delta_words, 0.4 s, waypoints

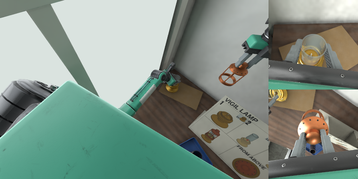R 468 367 359, 0 100 0, 98 0 -20, 31. L 300 666 516, 76 56 34, 41 1 -91, 49. Base. Camera 791, 0 84 54, 100 0 0

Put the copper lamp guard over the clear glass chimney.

R up 1 close 30 L near 1 tipaway 0 open 48 B500500500
